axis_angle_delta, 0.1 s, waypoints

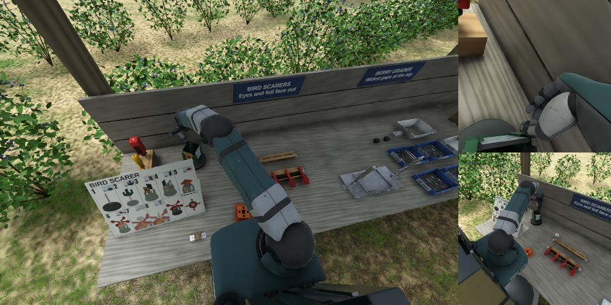R 692 306 109, -19 -10 -98, 88 42 -21, 14, tips 15 28 124, 21 57 125, 4 57 125. Base. Camera 13 160 852, 59 -11 -80, -17 -98 0

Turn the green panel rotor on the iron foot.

position: 0.6 -5.0 -0.2; rotation: 0.34 0.07 -0.94 20.0; gripper: 1.5; thumb: 0.0 0.0 0.0; index: 0.0 0.0 -0.1; middle: 0.1 0.0 0.0
base: 0.0 0.0 0.0
